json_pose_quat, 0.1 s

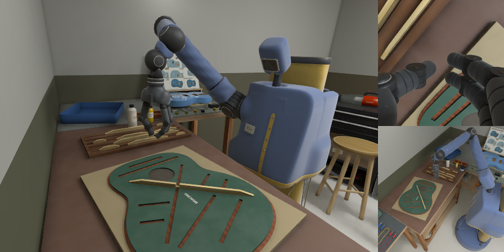R 655 -136 85, 2 -1 -100, -57 82 -2, 14, tips 0 -19 177, 15 18 178, -15 17 178. Base. Camera 1038 541 377, -60 -73 -33, -78 62 3
{"arm": {"position": [0.655, -0.136, 0.085], "rotation": [0.007, -0.300, 0.954, -0.008], "gripper": 0.014, "thumb": [0.000, -0.019, 0.177], "index": [0.015, 0.018, 0.178], "middle": [-0.015, 0.017, 0.178]}, "base": [0.000, 0.000, 0.000]}

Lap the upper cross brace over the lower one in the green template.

{"arm": {"position": [0.650, -0.164, 0.084], "rotation": [0.004, -0.220, 0.976, -0.007], "middle": [-0.015, 0.018, 0.178]}}
